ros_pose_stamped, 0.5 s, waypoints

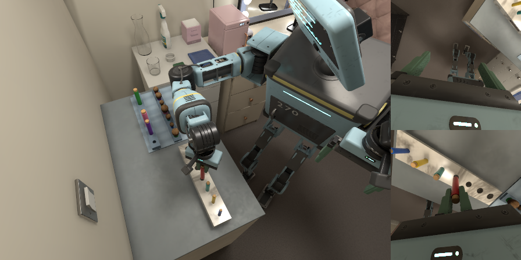R 518 -142 137, 0 0 -100, 33 -94 0, 16. L 362 180 343, 0 0 -100, 0 -100 0, 110. Base. Camera 758 58 818, -41 -40 -82, -69 73 -1
right_pose: {position: {x: 0.5181, y: -0.1423, z: 0.1374}, orientation: {x: -0.986, y: -0.169, z: 0.000, w: 0.001}}
right_gripper: {position: 0.0160}
left_pose: {position: {x: 0.3620, y: 0.1800, z: 0.3433}, orientation: {x: 1.000, y: 0.000, z: -0.001, w: 0.000}}
left_gripper: {position: 0.1100}
base: {forward: 0.0000, left: 0.0000, turn_left: 0.000}

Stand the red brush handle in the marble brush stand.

right_pose: {position: {x: 0.5186, y: -0.1450, z: 0.1077}, orientation: {x: -0.986, y: -0.169, z: 0.000, w: 0.001}}
right_gripper: {position: 0.0000}
base: {forward: -0.0001, left: 0.0000, turn_left: 0.000}
